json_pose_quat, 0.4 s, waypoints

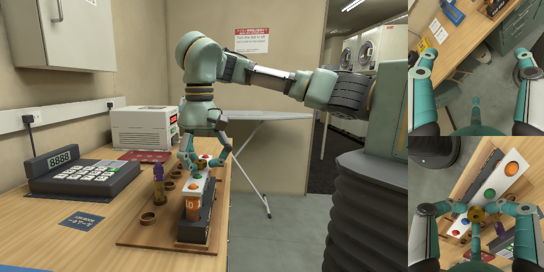R 443 -293 125, 0 0 -100, 87 -49 0, 35, tips 0 -26 132, 22 13 133, -22 13 132. L 379 179 265, 48 -55 -68, -78 -62 -4, 142, tips 0 82 147, 71 -41 147, -71 -41 147. Base. Camera 646 121 308, -44 -86 -23, -89 46 0
{"right": {"position": [0.443, -0.293, 0.125], "rotation": [0.002, -0.864, -0.504, 0.001], "gripper": 0.035, "thumb": [0.000, -0.026, 0.132], "index": [0.022, 0.013, 0.133], "middle": [-0.022, 0.013, 0.132]}, "left": {"position": [0.379, 0.179, 0.265], "rotation": [0.155, 0.823, -0.406, 0.367], "gripper": 0.142, "thumb": [0.000, 0.082, 0.147], "index": [0.071, -0.041, 0.147], "middle": [-0.071, -0.041, 0.147]}, "base": [0.000, 0.000, 0.000]}

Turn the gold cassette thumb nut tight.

{"right": {"rotation": [0.001, -0.751, -0.660, 0.001], "gripper": 0.021, "thumb": [0.000, -0.019, 0.132], "index": [0.017, 0.010, 0.133], "middle": [-0.015, 0.008, 0.132]}}
